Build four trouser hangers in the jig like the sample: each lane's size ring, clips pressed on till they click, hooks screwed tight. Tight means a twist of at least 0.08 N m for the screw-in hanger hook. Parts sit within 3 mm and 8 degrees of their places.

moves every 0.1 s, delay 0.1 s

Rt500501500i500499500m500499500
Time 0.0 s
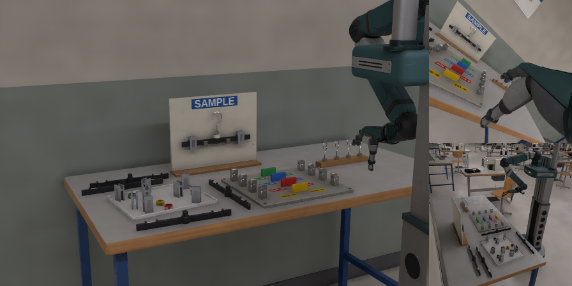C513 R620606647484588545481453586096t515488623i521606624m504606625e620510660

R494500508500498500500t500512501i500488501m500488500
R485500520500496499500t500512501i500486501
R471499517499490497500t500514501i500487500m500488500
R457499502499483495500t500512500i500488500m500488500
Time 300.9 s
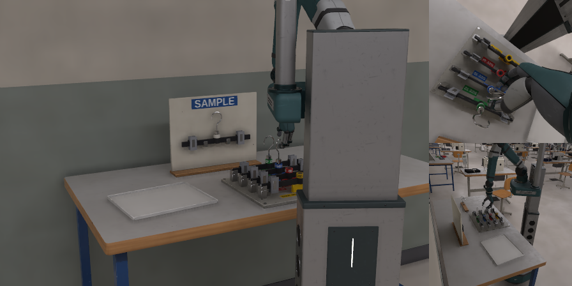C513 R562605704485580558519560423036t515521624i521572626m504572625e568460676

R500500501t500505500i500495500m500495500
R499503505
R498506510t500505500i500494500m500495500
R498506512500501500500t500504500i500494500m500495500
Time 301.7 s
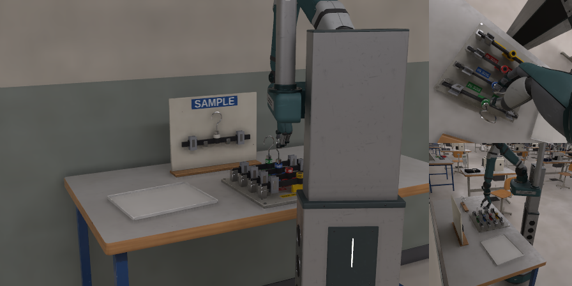C513 R561608709486580559518560422016t515530624i521561626m504562625e568464679

R500501500t500504500i500494500m500495500
R500502498t500504500i500494500m500495500
R499502497500501500500t500505500i500494499m500495500
R499501497500505500500t499500500i500497499m500495500
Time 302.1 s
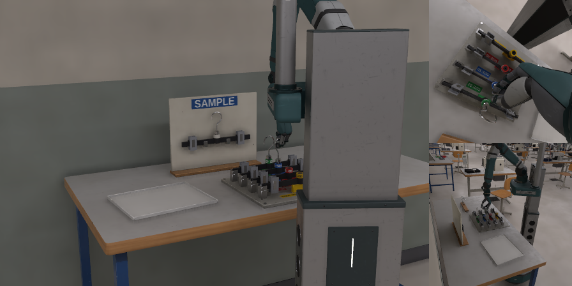C513 R561609709486580559518560422005t515534625i521554626m504555625e567464680

R499501497500514500500t500505498i499496498m500499499
R499501498500533500500t502513495i499492497m500499498
R499500499500548500500t503521492i499488495m501497497
R499500499500554500500t503520493i499487495m501496498
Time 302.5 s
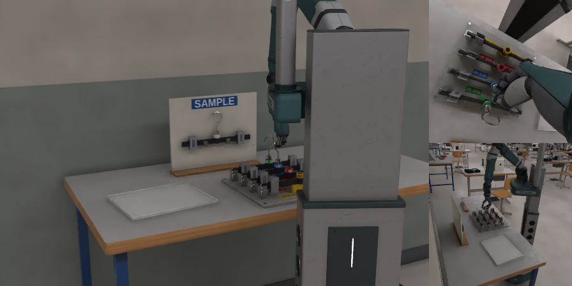C513 R561609708507580560490560421000t515537623i521551625m504552624e565465679

R499500500500556500500t503517494
R499500501500556500500i498486494
R499500501500556500500m499496499
R499501501501556500500i497485493
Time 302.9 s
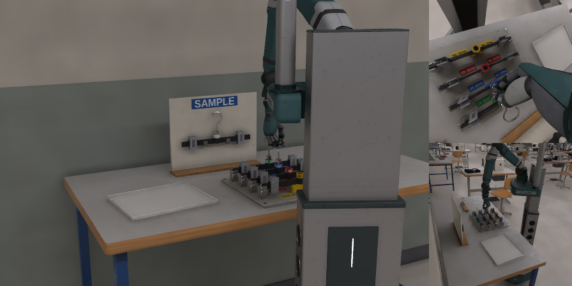C513 R562609706549580534435560453000t515541623i523550625m505551623e564466680

R500501501501556500500
R501500502501556500500
R501500503500556500500t503516494i499487495
R500500502500556500500i500488495
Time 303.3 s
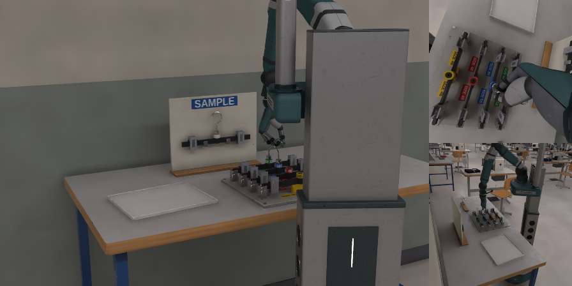C513 R562609705559580486422560518000t513542622i520549625m504550623e567467682

R499500501501556500500i499486494m501497499
R500500501501555500500t504516494m501496499
R500500501500555500500t504517493
R501500502500556500500m500495498
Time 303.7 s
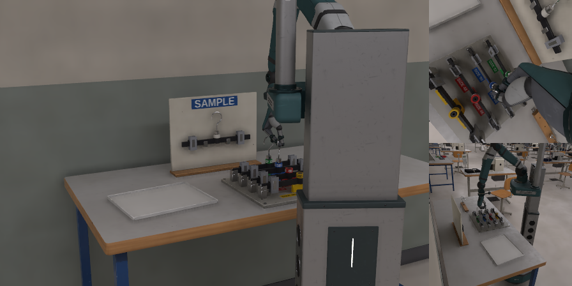C513 R560609704529580447462560570000t513542623i521547624m505549624e570467684

R501500502500555500500t505518493
R501500501500555500500
R501500501500556500500
R502500501500556500500
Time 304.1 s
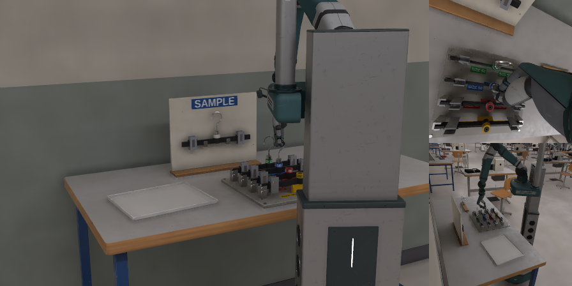C513 R559609704480580443526560575000t512542623i520547624m504549624e573466684

R502500500500555500500
R502500500500556500500t506518492i499489495
R502500500500556500500
R502500499500555500500t506519492m500495497
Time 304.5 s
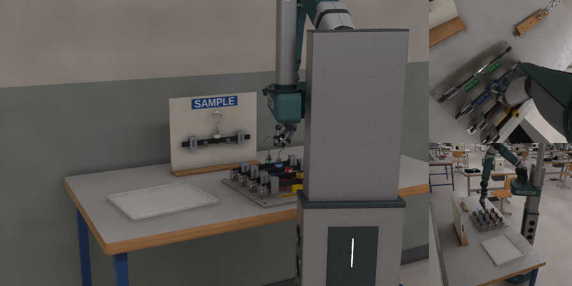C513 R558609706444580477574560530000t513543623i522546624m504549624e574465683

R501499499500555500500i496490496
R500499499500556500500
R500500499500556500500
R501501499500556500500t505517493i498488494
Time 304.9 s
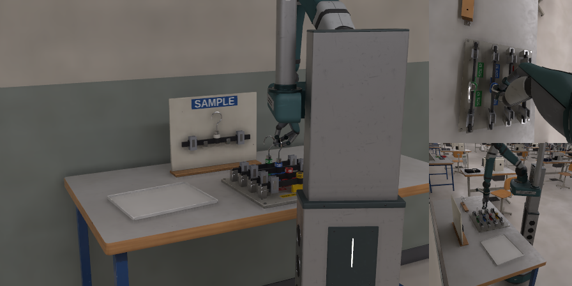C513 R558609707446580526572560466000t513544622i521547625m503549624e571464681

R501500499500550500500m501494497
R501500499500530500500t505510496i499491496m501496498
R500500500499510500500i499490496
R500500500499502500500t504510497
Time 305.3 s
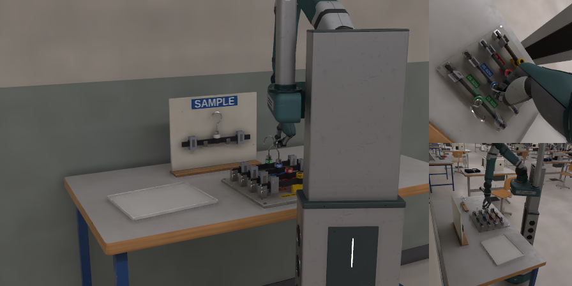C513 R560610708469580552541560432000t513544623i521548625m504550624e568464680

Rt503507498i499492497m501497499
Ri499493497
R501499499500497500500t503506498i499495498m500498499
R502500499500489500500t501502499i500498499m500499499
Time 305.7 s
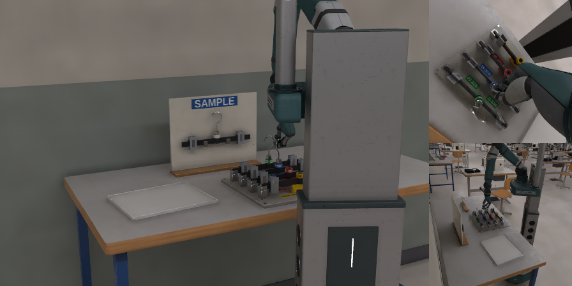C513 R559610708469580551541560431000t513542623i521547625m505550625e568464680

R503501499500482500500t500499500i500501501m499501500
R502500499500480500500t500497500i500504501m500504500
R502498499500480500500t500495500i500507501m500506500
R501498500500481500500t502482501i500521501m500518502
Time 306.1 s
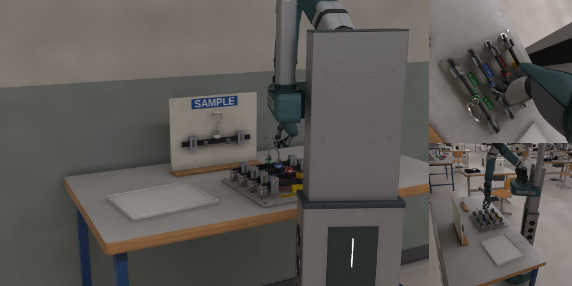C513 R560610707457580542557560444000t512540623i521550625m504552624e570464681

R501498501500480500500t502483501i500521500m500514500
R502493502500470500500t502488501m500513500
R503487502500460500500
R506482504500453500500t501498500m500504500
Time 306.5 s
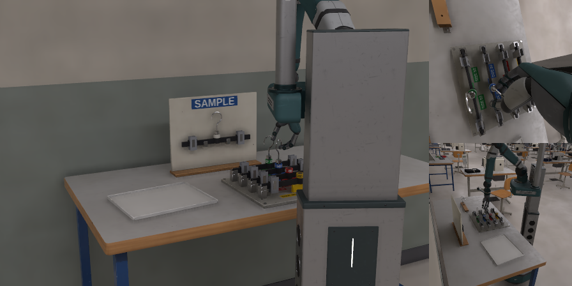C513 R560607707444580521575560471032t514523624i521571625m504569625e574462680

R507481505500448500500m500502500
R503485507500446500500
R498492509500444500500
R495497508500443500500
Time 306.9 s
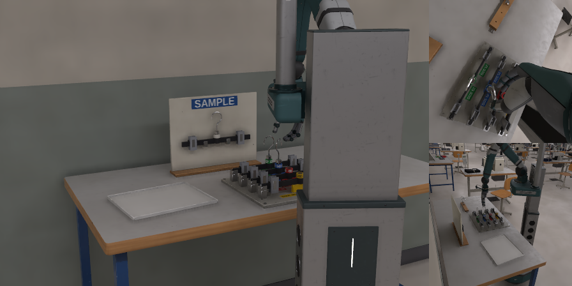C513 R562600708445580476573560532035t515522624i521572625m504572625e578459678

R493499506500443500500
R491500503500443500500
R491500501500443500500
R491500500500444500500
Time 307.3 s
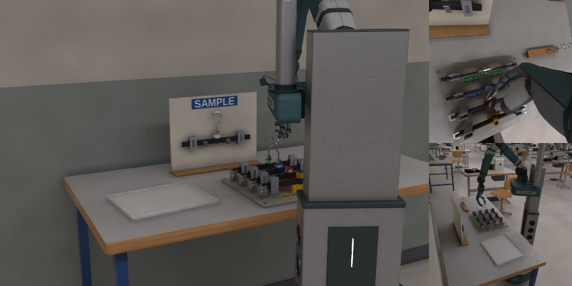C513 R560600708482580442523561576035t515522624i521572625m504572625e575461680

R491500498500444500500
R492500496500444500500
R493500494500443500500
R494500493500443500500
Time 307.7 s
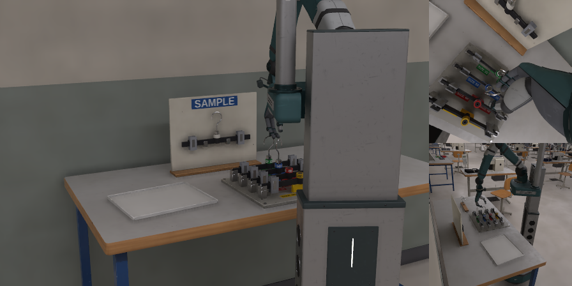C513 R558600708532580449458560568035t515522624i521572625m504572625e570462679

R496500492500444500500
R498499491500444500500
R499499490500443500500
R501500491500443500500
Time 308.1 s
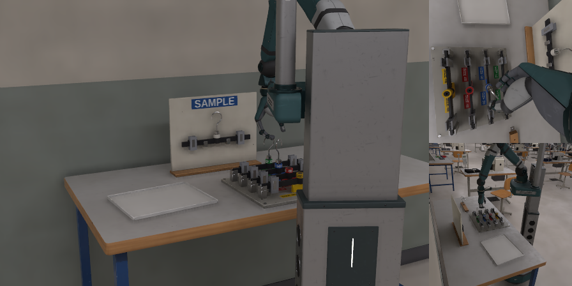C513 R557600706559580490421560513035t515522624i521572625m504572625e566461675

R504500491500444500500
R506500492500444500500
R507500493500444500500
R508502495500444500500
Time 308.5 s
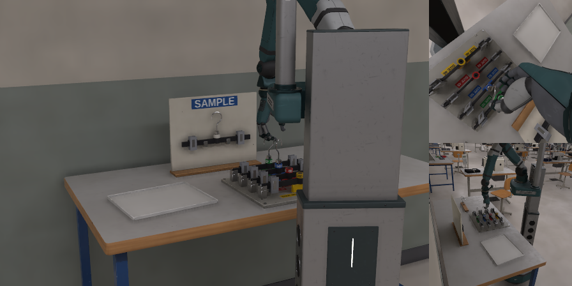C513 R559600704546580539439560449035t515522624i521572625m504572625e565458672

R509504496500444500500
R510509498499443500500
R511513499499447500500
R508512501500463500500
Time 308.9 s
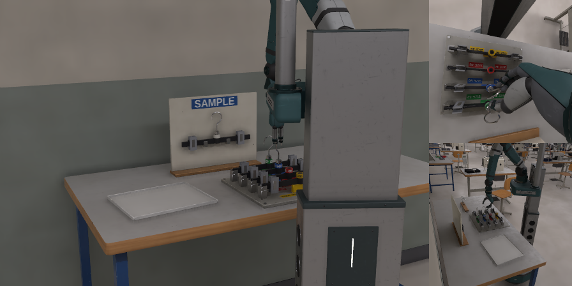C513 R561603703502580560498560420035t515522624i521572625m504572625e567459674

R504508503500480500500
R501503502500492500500
hold
hold
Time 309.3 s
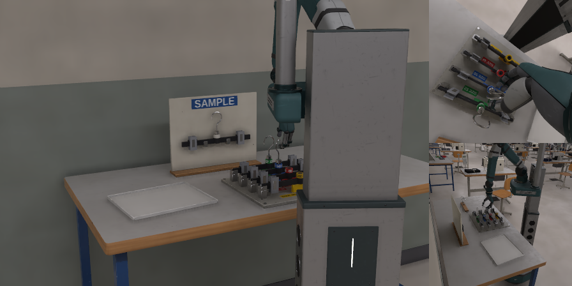C513 R562606704486580558519560422035t515522624i521572625m504572625e568460676

R500501501500500500500t500501500i500499500m500499500
R499504505t500505500i500495500m500495500
R498507509
R497506511500501500500t500505500i500495500m500495500
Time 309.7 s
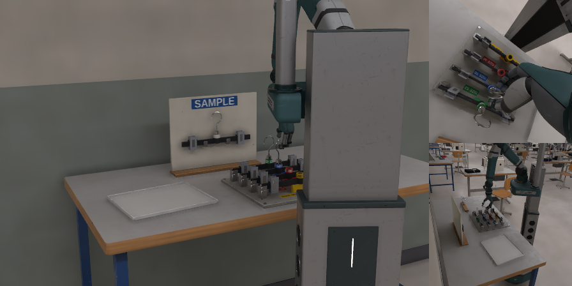C513 R561607706486580558519560422028t515526624i521568625m504568625e568462678

R497504510t500504500i500495500m500495500
R498502507t500504500i500495500m500495500
R499502504t500504500i500495500m500495500
Rt500504500i500495500m500495500
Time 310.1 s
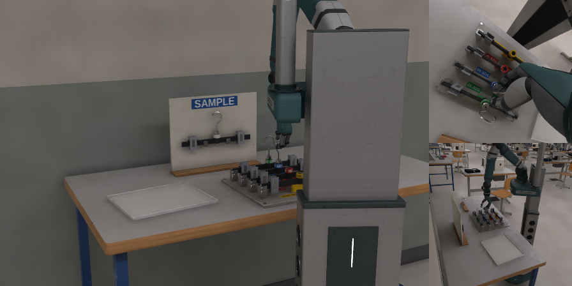C513 R561609709486580558519560422017t515530624i521562626m504562625e568464680

R499502500t500504500i500495500m500495500
R499502498t500504500i500494500m500495500
Rt500504500i500494500m500495500
R500501497500505500500t500504500i500494500m500495500
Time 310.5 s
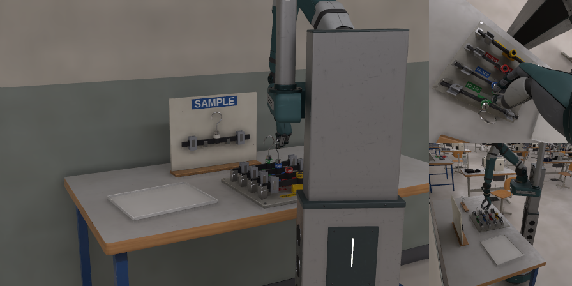C513 R560609709486580558519560422006t515535624i521555626m504556625e567464680

R499501497500514500500t500505500i500495500m500495500
R499500497500531500500t500504498i499497498m500499499
R499500498500547500500t501512495i499493496m500499498
R498500499500554500500t502515494i499491495m500498498
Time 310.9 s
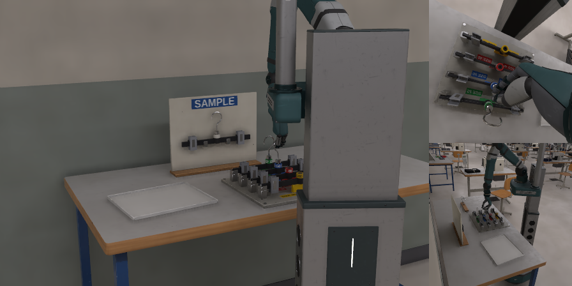C513 R561610708512580559484560422000t515538624i521552625m504553624e565465680

R498500500500555500500t502514495i499490496
R499500501500556500500t502510497i499491497
R499500500500556500500t502511496i499490496
R499500500501555500500i500492496
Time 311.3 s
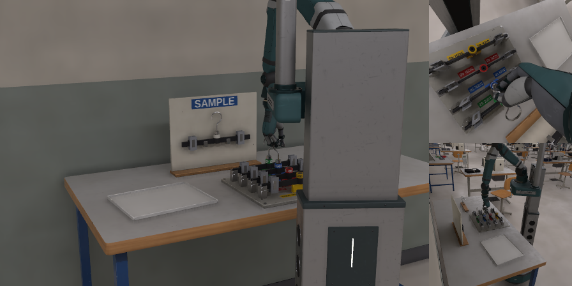C513 R562610706552580530431560460000t515542622i520551625m504551624e564467681

R499500500501555500500t502511496i500491496m500498499
R499500501500556500500t503513495i499490496m500497499
R499500502500556500500i499489495
R500500501500556500500t503514495i498488495m500496499
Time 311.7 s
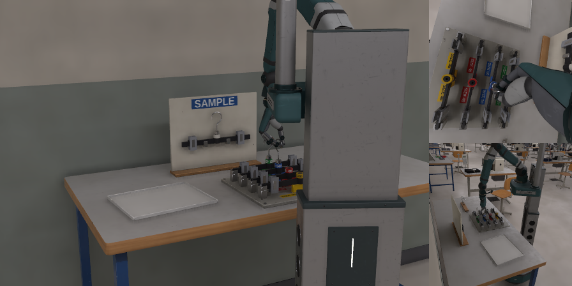C513 R561610705557580481424560524000t515544622i521551625m504551624e566468683

R500500501500555500500
R500500501500555500500t503514494i498488495
R500500501501556500500t503515494i500486494m501496498
R501500502501556500500
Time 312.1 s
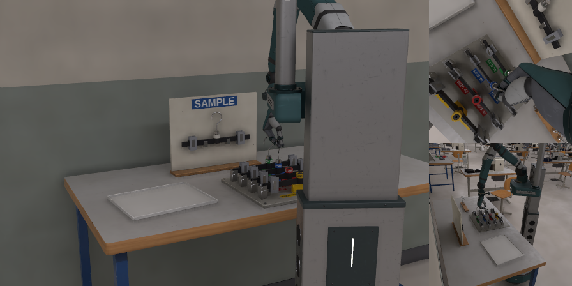C513 R560610704525580445467560573000t513544622i519551625m504550624e570468684

R501500502500556500500
R502500501500555500500
R502500501500552500500
R501500501500532500500
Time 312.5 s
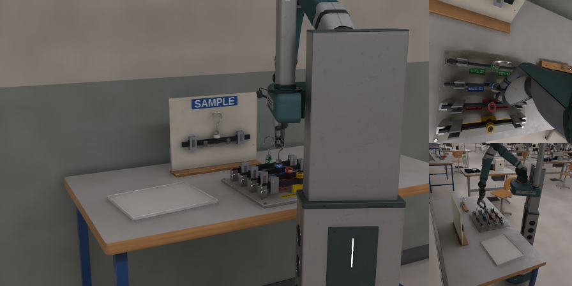C513 R559610704477580444531560574000t513543623i519551625m505549624e573467684

R501500500500511500500
hold
hold
R501500500500523500500
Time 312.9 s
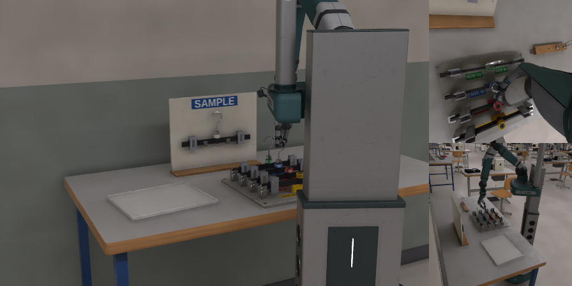C513 R558610704471580447538560570000t513543623i519551625m505549624e574466684

R502500501500547500500
R503500501500555500500t503513495i501488496m500497499
R503500500500556500500t503511496i501490496m500498499
R502501499500555500500t503513495i501488495
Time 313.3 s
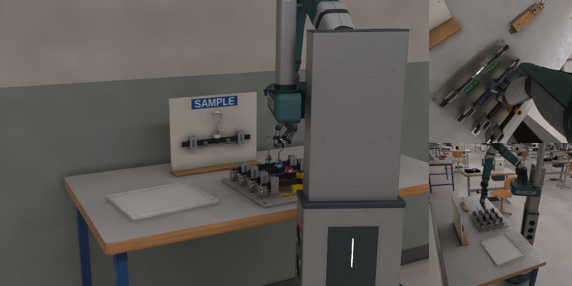C513 R558610706443580482576560524000t514542623i520550625m505549624e574465683

R501500499500555500500t503515493i500488494m500497498
R501500500500556500500t504517493i499488494m500496498
R502500499500556500500
R502500499500556500500i496489495
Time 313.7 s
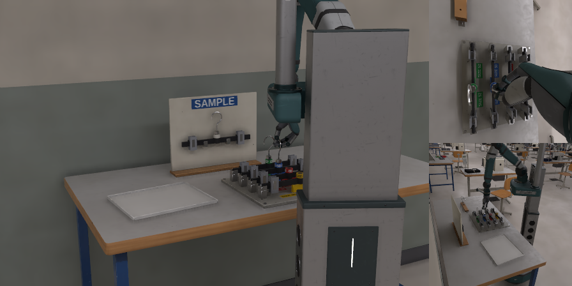C513 R559610707448580531569560460000t515543623i524548624m505549624e571465681

R501500499500552500500
R500501500500532500500
R500501500499511500500i499487494
Rt503513495i500488495m500497498
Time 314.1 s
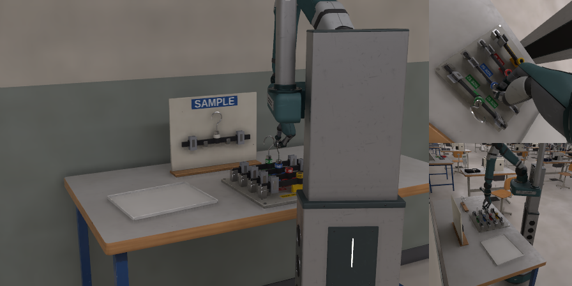C513 R560610708469580552541560432000t513544623i520550625m504549624e568465681

R500500500500500500500t503507498i501492497m500499499
Rt502505499i500494498
R501500500500498500500t502504499m500499500
R502500500500490500500t502499500i499500500m500505501
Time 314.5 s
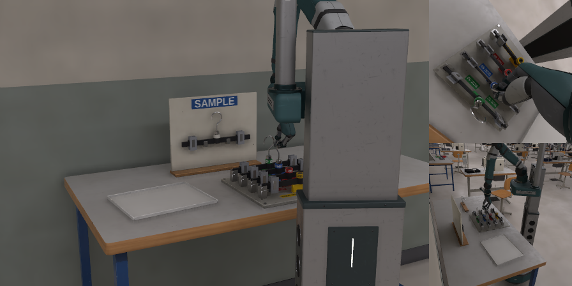C513 R560610708468580551542560432000t514543623i521550625m504550624e568465681

R502500499500482500500t501488501i500514502m500513501
R502499499500480500500t501480501i501520500m500518501
R502498500500481500500i500518500m500514500
R501499501500481500500i500511499m500510500
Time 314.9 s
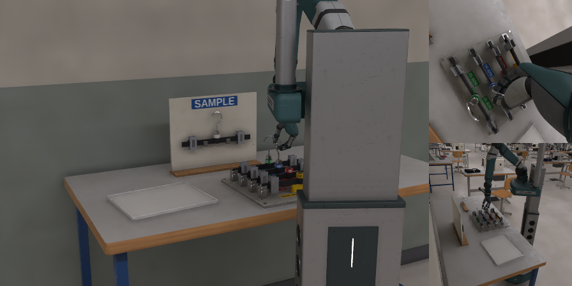C513 R560610707456580540559560446026t515526624i521568626m504567625e570464681

R501499501500480500500
R502494501500471500500
R503487501500461500500
R506482503500453500500
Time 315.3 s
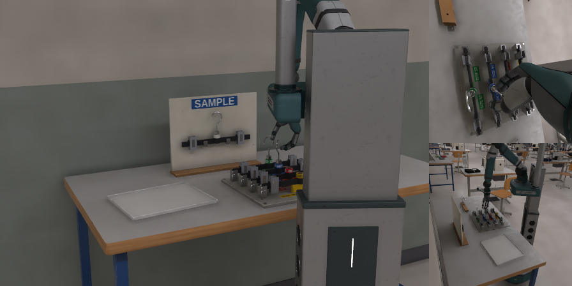C513 R560607707443580518576560476035t515522624i521572626m504572625e574462680

R507481506500449500500
R504485508500446500500
R499492508500444500500
R495497507500443500500
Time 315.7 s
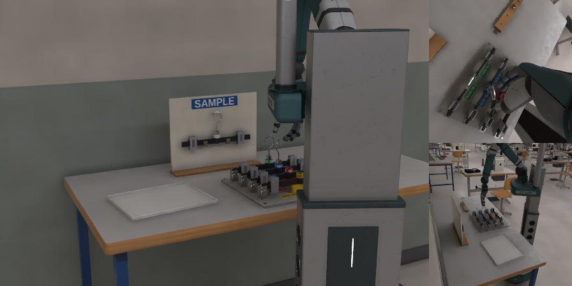C513 R562601708447580471570560539035t515522624i521572626m504572625e578459678

R492499506500444500500
R491499504500444500500
R491500502500443500500
R491500500500443500500
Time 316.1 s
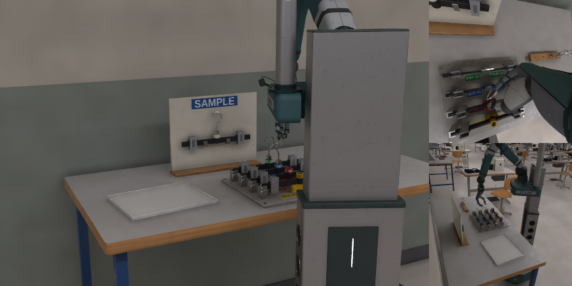C513 R560600708487580441517560578035t515522624i521572626m504572625e576461680

R491500498500443500500
R492500496500444500500
R493500494500444500500
R494500493500444500500
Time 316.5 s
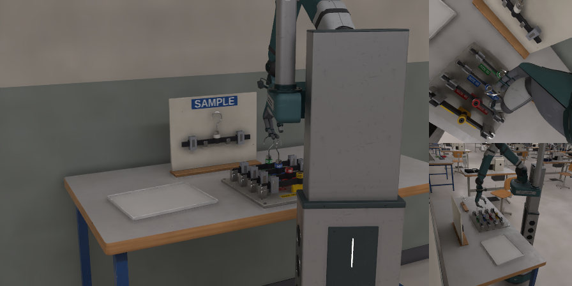C513 R558600707536580452452560564035t515522624i521572626m504572625e570462679

R496500492500444500500
R498500491500444500500
R499500490500444500500
R501499491500443500500
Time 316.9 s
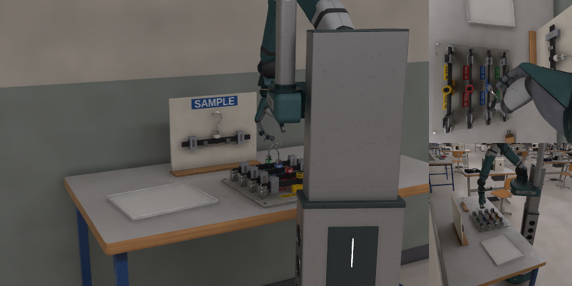C513 R558600705560580496420560506035t515522624i521572626m504572625e566461676

R504499491500444500500
R506500492500444500500
R507501493500444500500
R508501494500443500500
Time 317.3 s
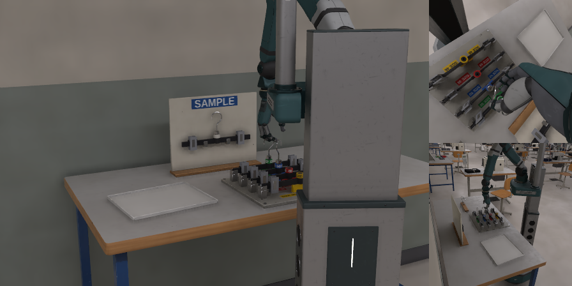C513 R559600704543580543443560444035t515522624i521572626m504572625e565459673

R508503496500443500500
R510509498499444500500
R511513500499447500500
R508512501500461500500
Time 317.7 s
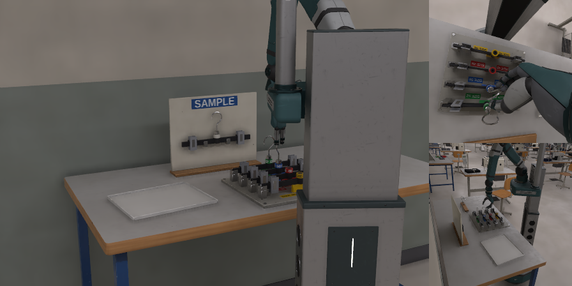C513 R561604703498580560503560420035t515522624i521572626m504572625e567459675

R504508502500478500500
R501504502500490500500
hold
hold
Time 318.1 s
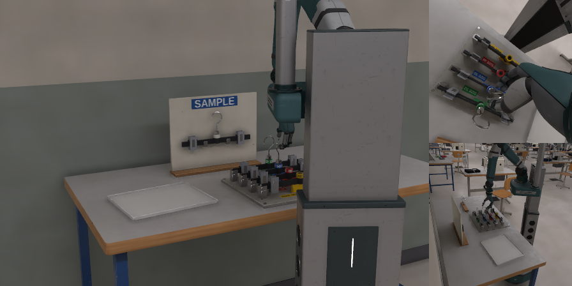C513 R562606704485580558520560423035t515522624i521572626m504572625e568461677

hold
R500503504500501500500t500506500i500494500m500495500
R499506509
R498506511500501500500t500506500i500494500m500495500
R497504511t500505500i500494500m500495500
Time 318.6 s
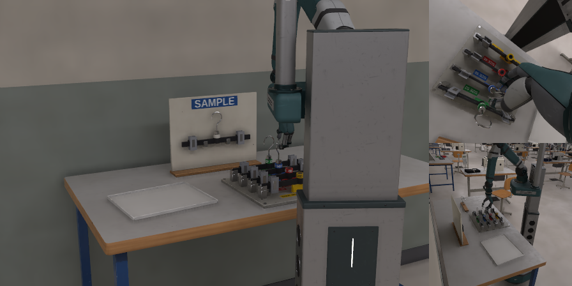C513 R562608706486580558519560422025t515527624i521567626m504567625e568463679

R498503507t500504500i500494500m500495500
R499502504t500504500i500494500m500495500
R500502501t500504500i500494500m500495500
R499502500t500504500i500493500m500495500
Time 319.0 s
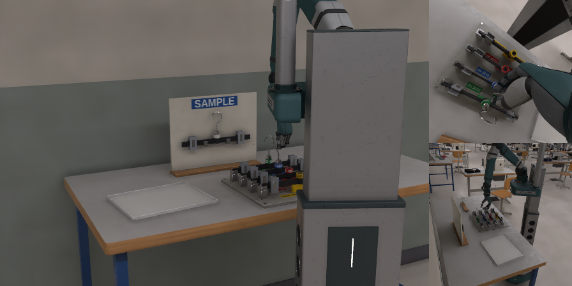C513 R561609709486580558519560422014t515532624i521560626m504561625e568464680

R499501499t500505500i500493499m500495500
R499501498t500505500i500493499m500495500
R499501497500505500500t500500499i500498500m500495500
R499501496500513500500m500495500
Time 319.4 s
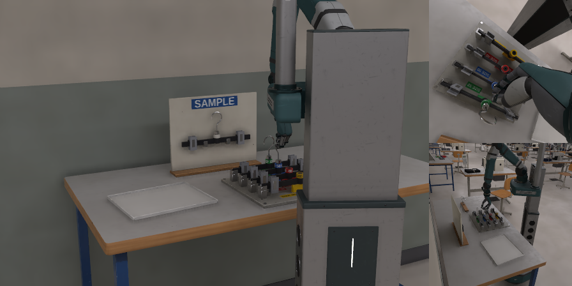C513 R561610709486580559518560422004t515535625i521553626m504555625e567465680

R499501497500530500500t501507498i500496498m500500499
R499500498500545500500t501515496i499491496m500498498
R499500499500552500500t502518495i499489496m500497498
R499500500500553500500t502517494i499488495m500495498
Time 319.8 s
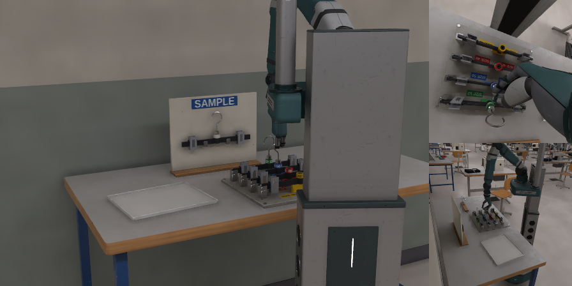C513 R561610707517580558478560423000t514539623i521552625m504553624e565466680

R499500500500553500500t502512496i499489495m500497498
R499500501500553500500t503513495i498487494m500497498
R499500501500553500500t503515494i498486494
R499500501501553500500t504516494i499486494
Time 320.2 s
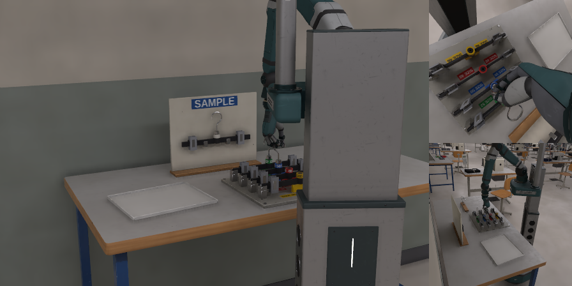C513 R562610706553580528430560462000t514542623i520550625m504551623e564467681

R499500501501553500500t503516493i500489495
R499500501500553500500i499489495
R500501501500554500500
R500501501500553500500
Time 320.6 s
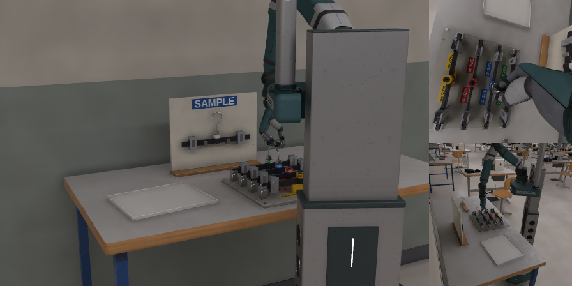C513 R562610705557580481424560525000t514544622i522550625m504551623e567468683

R500501501500553500500
R500501501501553500500m500497499
R501501502501554500500
R501501502500552500500
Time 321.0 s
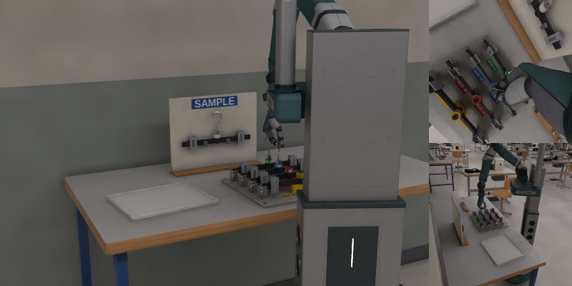C513 R560610704526580446465560572000t514544622i521550625m504551623e571468685

R501501501500543500500t504515494i499488495
R502501500500534500500
R502500500500525500500
R501500500500518500500
